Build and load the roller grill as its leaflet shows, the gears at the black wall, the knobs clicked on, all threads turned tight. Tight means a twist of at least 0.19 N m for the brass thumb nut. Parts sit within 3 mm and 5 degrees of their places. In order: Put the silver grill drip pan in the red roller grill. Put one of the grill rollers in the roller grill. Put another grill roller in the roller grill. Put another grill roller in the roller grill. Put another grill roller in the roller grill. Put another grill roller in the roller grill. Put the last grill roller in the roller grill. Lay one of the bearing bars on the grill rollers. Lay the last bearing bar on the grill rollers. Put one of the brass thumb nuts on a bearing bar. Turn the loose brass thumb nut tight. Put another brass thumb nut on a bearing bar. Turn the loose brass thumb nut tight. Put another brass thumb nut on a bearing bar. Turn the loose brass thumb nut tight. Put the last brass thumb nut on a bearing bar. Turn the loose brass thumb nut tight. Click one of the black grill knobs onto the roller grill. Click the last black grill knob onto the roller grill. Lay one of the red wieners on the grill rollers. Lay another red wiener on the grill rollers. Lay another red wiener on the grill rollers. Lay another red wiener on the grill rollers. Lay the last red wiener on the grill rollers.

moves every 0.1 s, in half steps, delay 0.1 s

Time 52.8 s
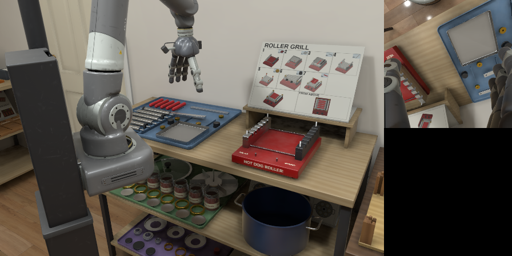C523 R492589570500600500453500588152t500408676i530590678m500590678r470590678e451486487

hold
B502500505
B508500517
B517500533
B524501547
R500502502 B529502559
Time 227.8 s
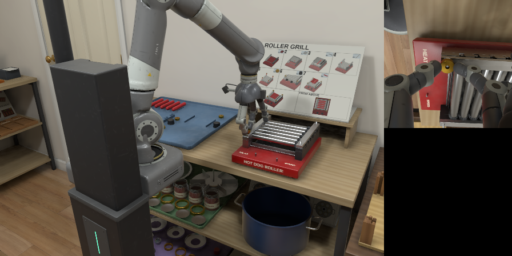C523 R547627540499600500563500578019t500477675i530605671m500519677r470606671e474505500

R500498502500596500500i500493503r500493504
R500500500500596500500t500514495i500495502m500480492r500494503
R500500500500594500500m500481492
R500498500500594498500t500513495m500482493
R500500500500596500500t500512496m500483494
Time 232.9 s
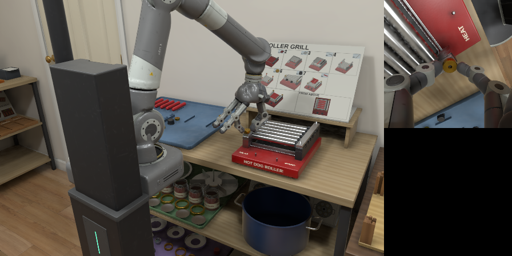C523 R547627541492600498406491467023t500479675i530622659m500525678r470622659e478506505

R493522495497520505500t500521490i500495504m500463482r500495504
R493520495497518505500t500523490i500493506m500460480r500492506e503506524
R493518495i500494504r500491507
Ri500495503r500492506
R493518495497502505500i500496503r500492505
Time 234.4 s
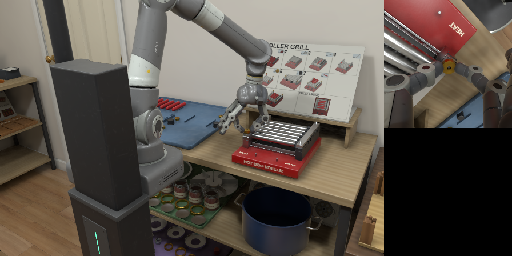C523 R547628540489599500401489494017t500481674i530599675m500521676r470600674e474508516

hold
R493512497498506502500i500497501e497504515
R493512497498518502500e488510537
R493512497498526500500e479514556
R493512497498522500500e481514547
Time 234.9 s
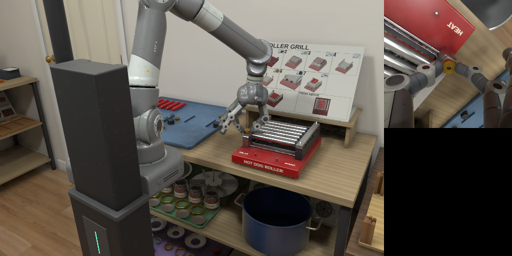C523 R547628540489599500401489503017t500480674i530596676m500521676r470598675e473509519

Re491508524
R493512497500504502500
hold
hold
R493512497498512500500e492510528
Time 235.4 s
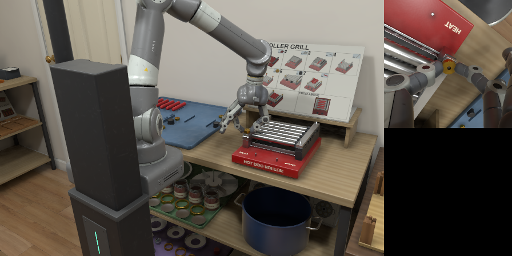C523 R547629540489599501401489509017t500480674i530596676m500521676r470598675e471510525

R493512497498528500500e480524559
R494512499498528502500e481524557
R494510499500514502500e491514533
Re497506513
hold
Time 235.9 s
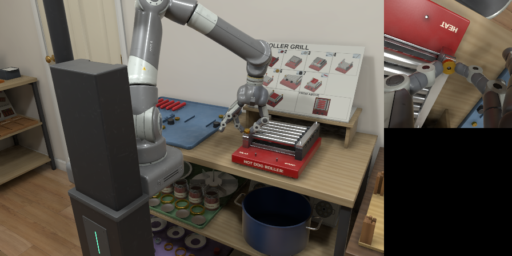C523 R547629540489599503403489524017t500480674i530596676m500521676r470598675e468514533

Rt500522490i500499500m500464482r500499500
Rt500511496m500482493
Rt500499500i500501500m500499500r500501500e497506515
Rt500499500i500501500m500501500r500501500
Rt500499500m500502500
R498506498500496500500e496506511
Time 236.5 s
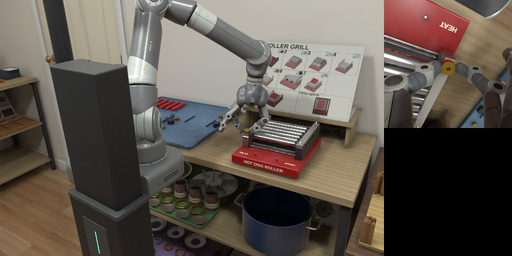C523 R547629540489599503404489524021t500477674i530596676m500521677r470599675e467514535

R498502498500484500500e494510520
R496502501500470500500e491514526
R496502501500456500500t500502499e491514526
R498500500500448500500
R498500500500446500500t500503499
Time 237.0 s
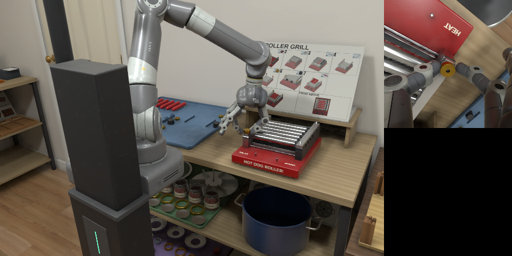C523 R546630540489599500401489503024t500476674i530596676m500523677r470598675e466517540

R497502503500454502500
R495502505500466502500t500504499
R495502507500480500500
hold
Rt500504499
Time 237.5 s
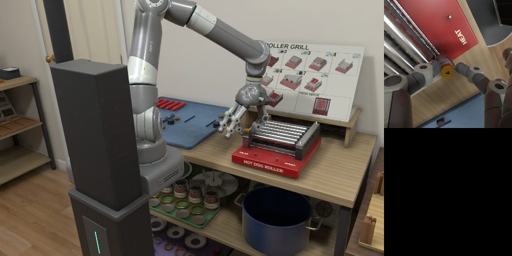C523 R547630539490599495406489467023t500476674i530596676m500523677r470598675e466515537

hold
Rt500500501i500508496m500503502r500506496
R492502510502498502500t500497502i500529481m500499502r500526481
R491502514t500496502m500498501r500526482
R491502514m500495500
Rm500494500
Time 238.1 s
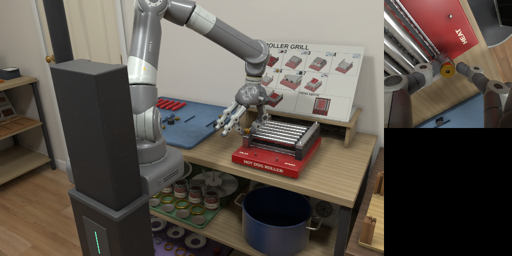C523 R547629539490599496406489467025t500475675i530618663m500523678r470618663e466515536

Rm500495500
Rt500505499i500499500m500490496r500499501
Rt500516494i500496503m500475488r500496504
Rt500526490i500493506m500462479r500492507
Rt500527489i500492506m500461478r500491507
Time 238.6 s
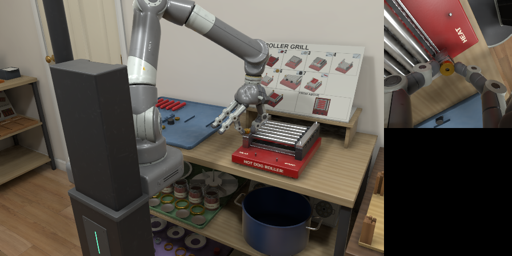C523 R546629540490599496406489467021t500475675i530622659m500519678r470624658e466515536

Ri500492506m500460478r500492507
Ri500492506r500492506
R494506509501508504500i500492505r500492505
R494506509501524504500i500492505r500492505
R494506509501524504500i500492505r500493504
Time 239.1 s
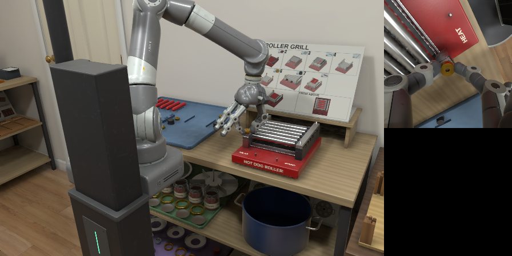C523 R547629540490599497405490470019t500477674i530611667m500519678r470611668e466515536

R496504509501512504500i500492505r500492504
R496504509i500492505r500493504
Ri500493504r500493503
Rr500494503
R496504509500510500500
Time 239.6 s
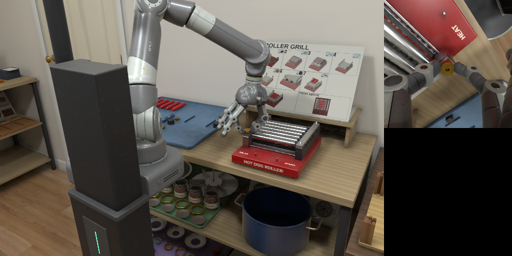C523 R546629540489599498403489480018t500477674i530599675m500519678r470600674e466516538

R496504509500526500500
R495504507500526502500
hold
hold
R497504505500516500500
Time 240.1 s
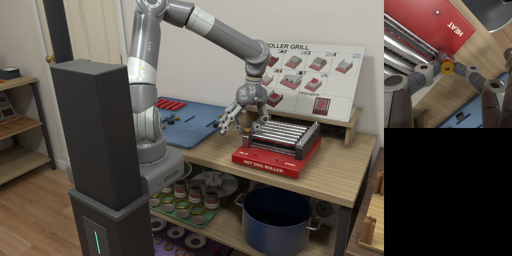C523 R546629540489599500401489495017t500477674i530597676m500518677r470596676e465517540

R497504505498530500500e492518530
R497504503498522502500
R497504503500510502500
hold
hold
